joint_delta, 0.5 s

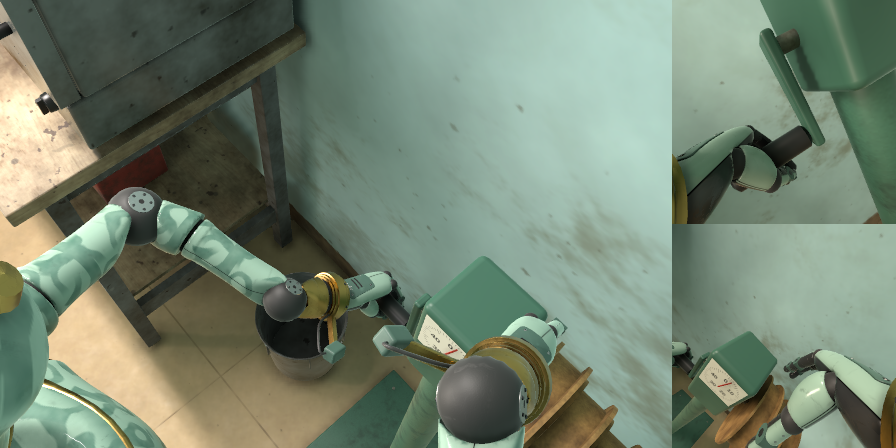R joints 149 39 61 88 108 76 -137, 439 -176 1246, 0 0 -100, 100 0 0, 81, tips 13 -10 103, 18 89 104, 3 90 105. L joints 75 24 78 91 15 49 -73, 505 3 935, 25 -34 -91, -97 0 -26, 0, tips 13 -38 103, 17 -46 105, 3 -39 104. Torso joints 762. Camera 201 -202 1835, 33 36 -87, 75 -66 1

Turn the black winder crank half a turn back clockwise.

R499500500500500499500500 L576416476274679360379501t501493498i500506498m500502499
